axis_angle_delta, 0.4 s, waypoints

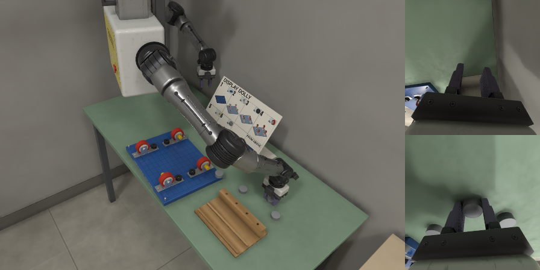R 433 -550 18, 0 0 -100, 30 -95 0, 37. L 420 210 149, 0 0 -100, 98 -17 0, 36. Base. Camera -208 -1216 1052, 31 71 -63, 93 -36 6

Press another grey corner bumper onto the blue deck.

right position: -1.1 2.5 3.5; rotation: 0.00 0.00 1.00 8.8; gripper: 0.0
